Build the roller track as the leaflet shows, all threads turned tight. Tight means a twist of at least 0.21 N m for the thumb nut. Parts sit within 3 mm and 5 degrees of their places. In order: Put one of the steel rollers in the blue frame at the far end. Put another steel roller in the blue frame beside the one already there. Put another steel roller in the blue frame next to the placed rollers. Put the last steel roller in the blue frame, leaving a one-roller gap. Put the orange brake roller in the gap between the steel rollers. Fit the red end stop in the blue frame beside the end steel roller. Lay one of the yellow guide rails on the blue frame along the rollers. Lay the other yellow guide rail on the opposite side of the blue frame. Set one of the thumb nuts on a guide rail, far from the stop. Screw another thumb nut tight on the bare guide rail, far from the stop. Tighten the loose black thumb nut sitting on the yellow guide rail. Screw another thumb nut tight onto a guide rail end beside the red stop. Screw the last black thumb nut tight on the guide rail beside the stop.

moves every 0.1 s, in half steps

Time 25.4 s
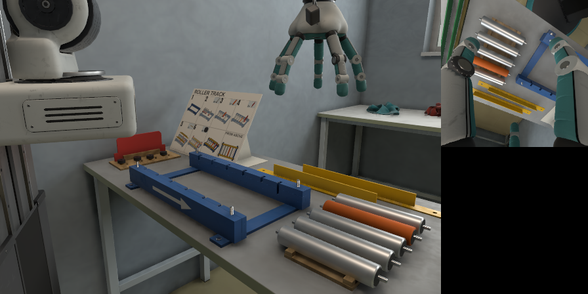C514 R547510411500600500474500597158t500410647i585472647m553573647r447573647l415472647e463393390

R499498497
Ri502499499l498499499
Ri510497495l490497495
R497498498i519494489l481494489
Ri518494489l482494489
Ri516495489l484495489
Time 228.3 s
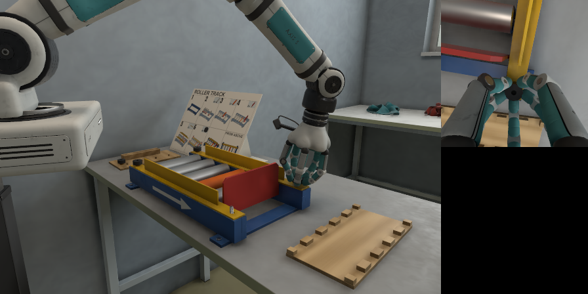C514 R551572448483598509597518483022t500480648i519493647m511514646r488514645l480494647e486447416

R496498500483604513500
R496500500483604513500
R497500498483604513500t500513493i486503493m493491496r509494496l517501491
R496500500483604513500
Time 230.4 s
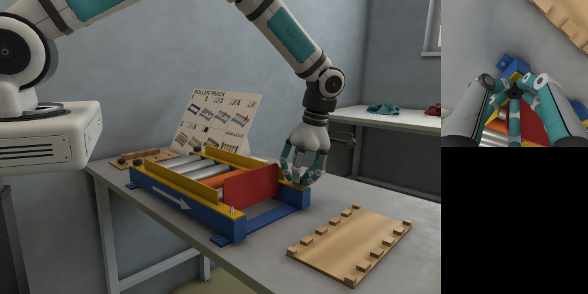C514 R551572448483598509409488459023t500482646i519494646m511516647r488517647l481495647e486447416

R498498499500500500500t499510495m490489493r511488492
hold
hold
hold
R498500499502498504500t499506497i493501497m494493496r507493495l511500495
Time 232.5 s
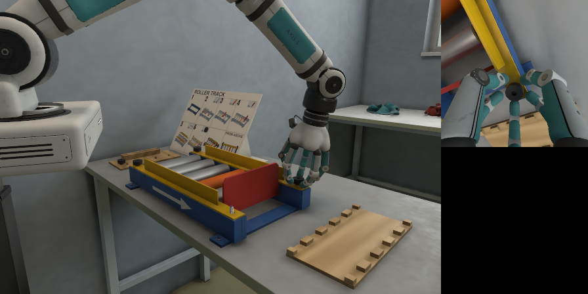C514 R551572448482598509582520446040t500472647i526492646m516522647r484523647l474492647e486447416

R498498499521396490500
R498498496521396490500
R498498496521396490500
R499498497518396490500
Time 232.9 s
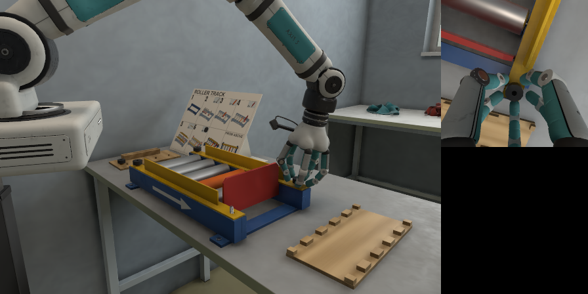C514 R551572448482598510597516521040t500472647i526492646m516522647r484523647l474492647e486447416

R498498499518396490500
R496498500520396491500i501497501
R497498498521396490500
R499498497521396490500
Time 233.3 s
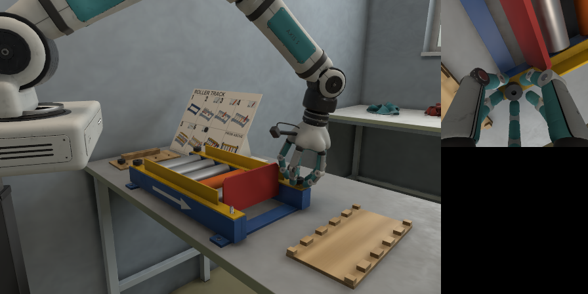C514 R551572448482598510555502584040t500472647i526491647m516522647r484523647l474492647e486447416

R499498497519396489500
R499498497519398489500
R498498499520398491500
R497498498520396491500
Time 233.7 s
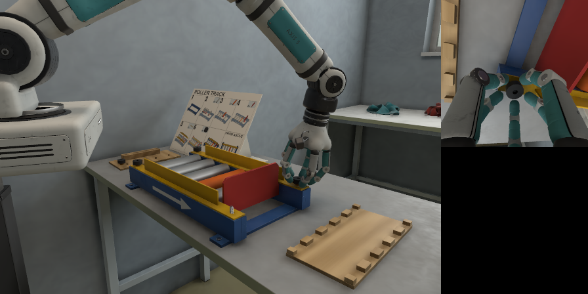C514 R551571448482598510482486597039t500472647i526491647m514522646r484523647l474492647e486447416

R497500498519396489500
R498498499519396489500
R498500499519396489500
R499500497520396491500
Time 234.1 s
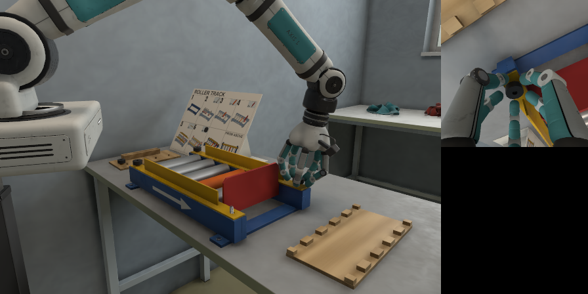C514 R551572448482598510418479554040t500472647i526491647m516522646r484523647l474492647e486447416

R499498497517408492500
R499498497514426492500
R495500497510452495500r503503500
hold
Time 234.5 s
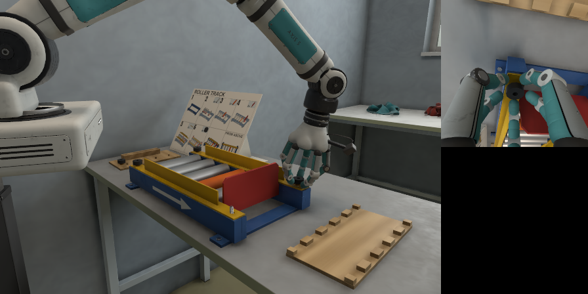C514 R551572448481598510402481501038t500472647i526491647m516522646r484521646l474492647e486448416

R498498499501496498500r500502500
hold
R499498497500500500500t500501500i499501500r500499500l501500500
Rt500504500i496502500m498497500r502496500l504501500
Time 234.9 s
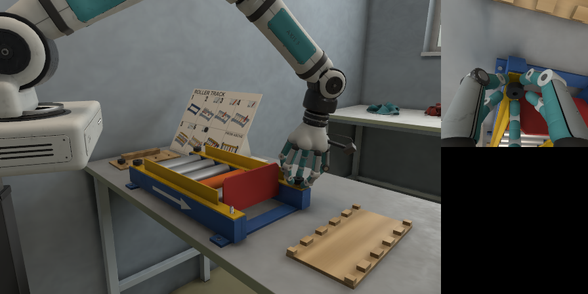C514 R551572448481598510402481499039t500473647i526492647m516522647r484522647l474492647e486448416

Rt500505500i495502500m497496500l505502500
Rt500505500i495502500r503496500l505502500
Rt500505500i495502500m497496500r503496500l505502500
R498498499499506502500t500505500i495502500m497496500r503496500l505502500
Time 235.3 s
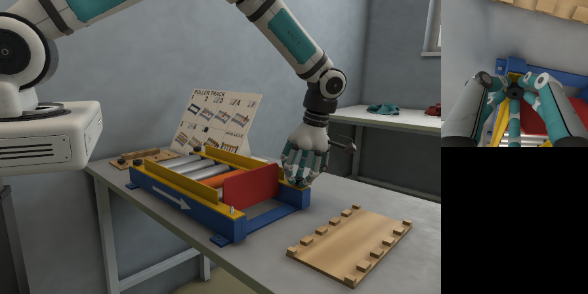C514 R551572448481598510402481500028t500478647i521494647m513518647r487518647l479494647e486448416

R498498499496516502500t500501500i499500500m497496500r503496500l505502500
R497498498496522502500t500500499m500500499r500499499l506502499
R497498498496522502500t500504498i494502497m497496498r502496498l504501498
R499500497496522502500t500509496i488505494m494492495r505492495l508502495
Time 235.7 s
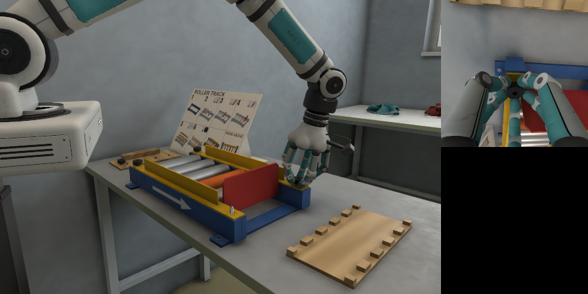C514 R551572448481598510403480515027t500478647i520493647m513517647r489517647l482494647e486448416

R499498497496524502500t500511495i486506493m492490494r506490494l511503493
R497498498491546504500t500509496i488505494m493491495r505491495l509502495
R497498498486578508500
R497498498482598510500t500508497m494490495
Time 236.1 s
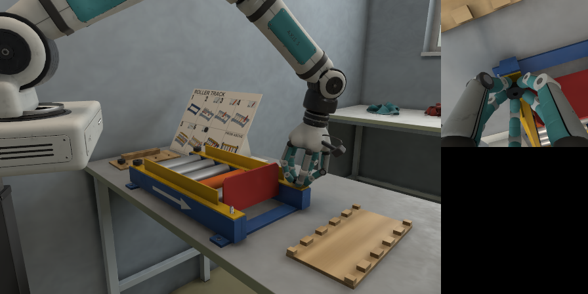C514 R551572448482598510420479556025t500479647i520494647m512517647r489517646l482494646e486448416

R497498498481604511500t500509496i487505493m494489494r506490495l510503495
R497498498479604510500t500511495i485506492m492487492r507489494l512503494
R497498498479604510500i484506491r506489494l512504494
R497498498481604511500i484507491
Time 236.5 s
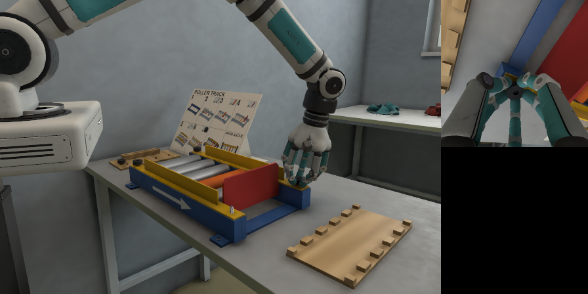C514 R551572448482598510483487598024t500479647i520493648m513516647r490516645l483494645e486447416

R497498498481604511500m491488492l511503495
R494498498481604511500t500512494r504490495
R494498498481604511500
R496498500480604513500
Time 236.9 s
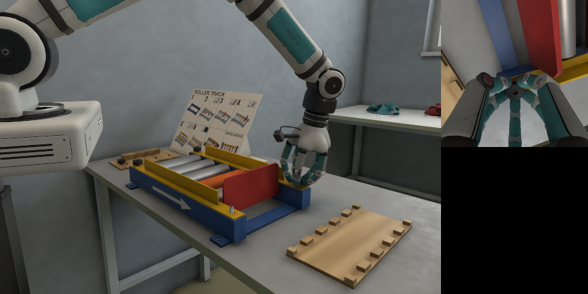C514 R551572448483598510557502582023t500479647i520493648m513516646r491515645l483494646e486447416

R496498500480604513500i483508490r503491497
R496498500481604511500
R496498500483604513500
R496498500483606513500m493489494r504493498l512505494
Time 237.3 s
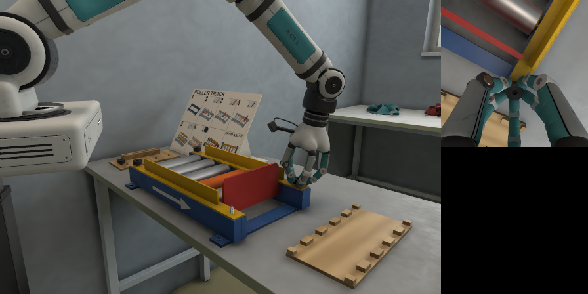C514 R551572447483598509597515519023t500479647i520494648m511516646r489514645l482493647e486447416

R497498501481606511500
R496498502481604511500i483506490m495489495l513506493
R497500501483604513500
R497500501483604513500
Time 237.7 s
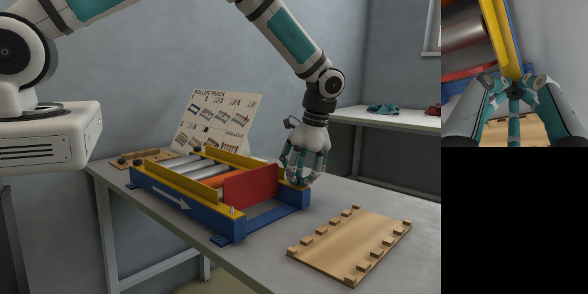C514 R551572447483598509580520444023t500479647i519494647m510516645r488514646l481493647e486447416

R497500501481604511500
R497500501481604511500i484505491m497488496r506493496l515506492
R497500501483604513500
R497500501484604511500
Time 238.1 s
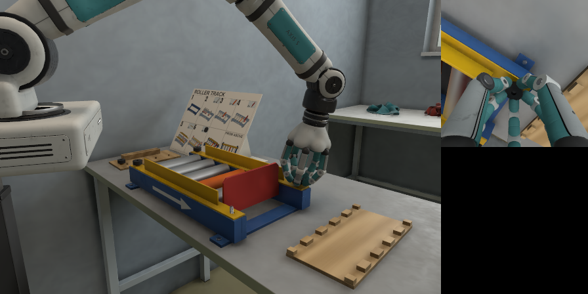C514 R551572448482598509517512402023t500479647i518494646m510516645r488515647l481493648e486447416

R497500501481604511500i484504492m498487495r507492495l515507491
R497500501481604511500
R498500499481604511500
R498502499484604511500
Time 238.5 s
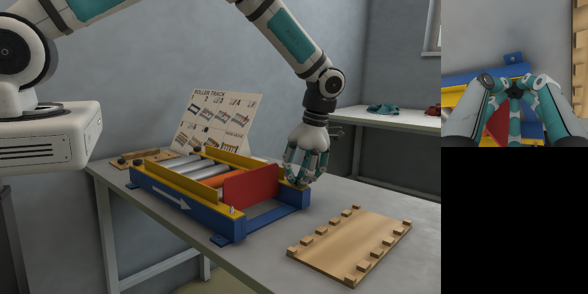C514 R551572448482598509443497418024t500481646i518494646m511517646r489517647l481495648e486447416

R498502499484598511500i485504492r506489493l516505490
R498502499485582509500
R498502499490556508500
R497500498497528505500
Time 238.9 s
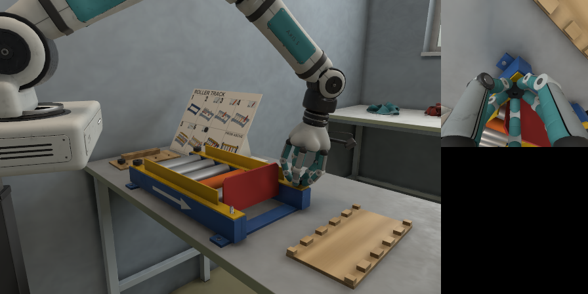C514 R551572448482598509410487457024t500481646i519495646m512518647r489517647l482495647e486448416

hold
Ri485503493m496485493r506488493l515505491
hold
Rt500505497i491502496m498491496r504493496l508503495
Rt500501500i499500500m500499500r500499500l501500500
Rt500499500i501500500m500501500r500501500l499500500
Rm500501500r499501500
R497502498503486499500t500499499m501501499l499500499
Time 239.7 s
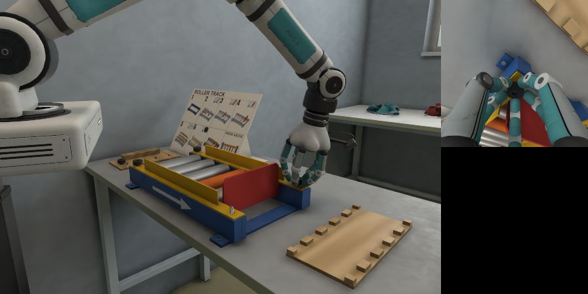C514 R551572448482598510410487459027t500480646i521494647m513519647r488518648l480494647e486448416

R497500498507460497500i501500500r499501500
R498500499513432494500t500496500i504498500m503503500r497503500l496499500
R499498497517410492500t500493501i506497500m504504500r496505500l492498500
R499496497521400490500i506496500m503503500r497504499l493498500
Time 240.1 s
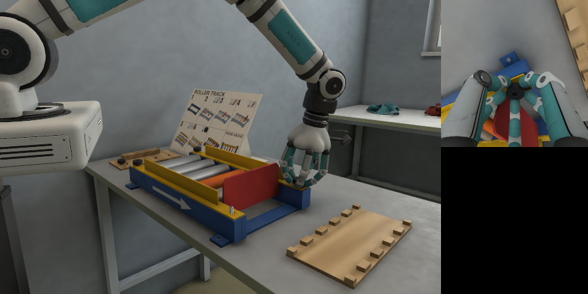C514 R551572448481598509437495423034t500476646i524493646m515521647r486521648l477493647e486448416

R499496497521396490500t500497501i504497500r498502499l496498500
R497498498520394491500i501499500
R498498499521394490500i499500500
R499498497521394490500
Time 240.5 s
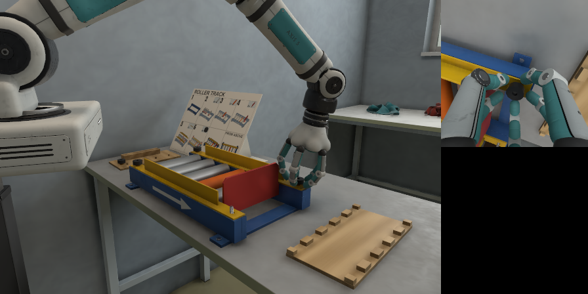C514 R551572448481598509509511401039t500473647i527491646m516523647r484522647l473492647e486448416

R499496497521396490500
R498498499521396490500l501500500
R498498499521394490500
R499498497519394489500
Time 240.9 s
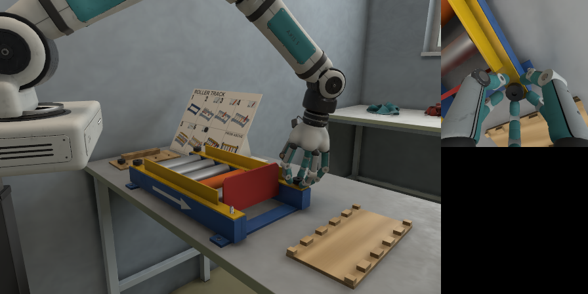C514 R551572448482598510577520439039t500473647i526491646m516523647r484522647l474491647e486447416

R499498497519396489500
R499498497520396491500
R499498497520394491500
R499498497521394490500
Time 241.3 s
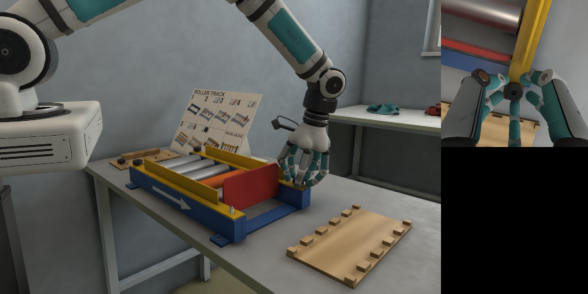C514 R551572448482598509598517513039t500473647i526491646m516523647r484522647l474492647e486448416

R497498498521394490500
R497498498521396490500
R496498500519396489500
R498498499519394489500
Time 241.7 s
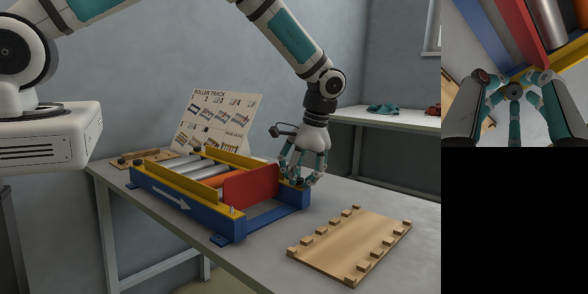C514 R551572448482598510560503580039t500473647i526492646m516523647r484522647l474492647e486447416

R499498497519394489500
R499498497520394491500
R499498497520394491500
R498500499521396490500
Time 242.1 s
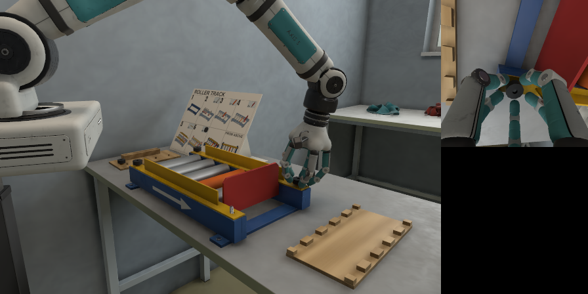C514 R551572448481598510477486596038t500473647i526491646m514522646r484522647l474492647e486448416

R493502496521396490500m504499501
R497498498519394489500
R499498497518398490500
R498498499517414492500
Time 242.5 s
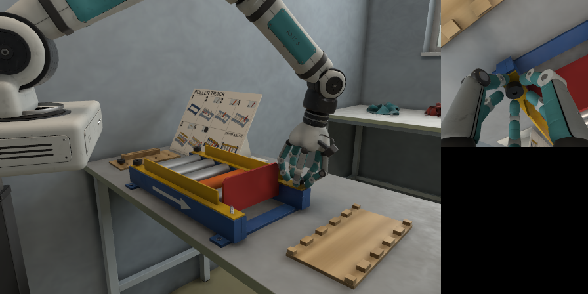C514 R551572448481598510421479558039t500472647i526491646m517522647r484522647l474492647e486448416

R499498497513436494500
R498498499508466495500t500501499
Rt500502499
Rt500502499
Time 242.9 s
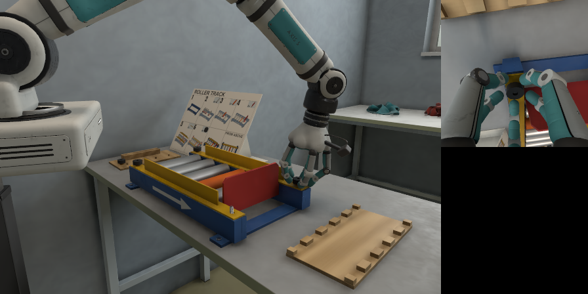C514 R551572448482598510407479531040t500471647i526491646m517522647r484521646l474492647e486448416

hold
Ri498501500m498498500r501499500l503501500
Rt500501499i496502500m496496500r503497500l505502500
Rm496496500
Ri496501500m496495499r503497500l505502499
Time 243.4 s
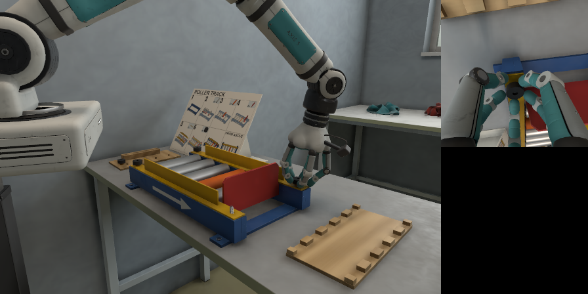C514 R551572448482598510407479531035t500470647i523493646m513519647r486519646l478493647e486448416

R497498498499510502500t500501500i495501500m497495500r503496500l505502500
R498498499493534503500m500499500l505501500
R498500499488562507500i495502500r503496500l500499500
R498500499485584509500t500503499i498502499m497496498r501498499l503500498
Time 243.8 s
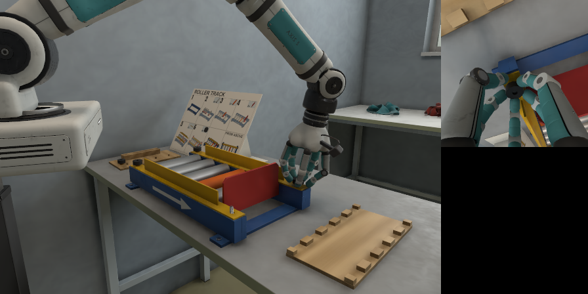C514 R551572448481598510423479560031t500471647i520492648m513517647r489517647l481494647e486448416

R499500497482598510500t500510496i488506493m490488493r507490494l513504493
R499500497479604510500t500516492i479509486m485480486r512482487l522507487
R499498497479606510500t500518491i474510482m483477482r515479483l527508483
R498498496479606510500t500513493
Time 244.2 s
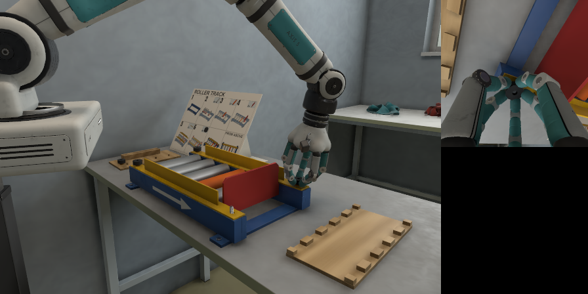C514 R551572448482598510489488599022t500478644i518491647m512514646r492515645l482495646e486448416

R498496496482602510500i475512482r512480485
R496496495486580508500m482480483r510480486
R496496495490552505500i475514482r509480487l526506484
R495496497491538506500
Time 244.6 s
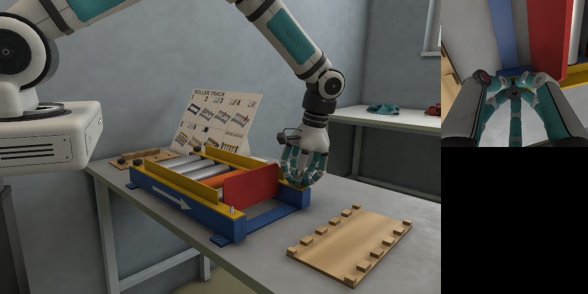C514 R551573448483598510540498592022t500478645i518490647m512513646r492515644l482495646e486447416

R495496497494534506500
R495496497494534506500
R495496497494534506500i475515482m482482484r508480488l526505484
R495496497490550508500
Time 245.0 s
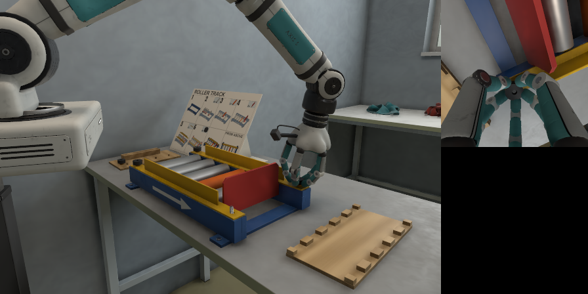C514 R551573448483598510563503578022t500477645i518490647m512513646r492515644l482495646e486447416

R498498499500496500500
hold
Rt500514492i474515481r509483489
hold
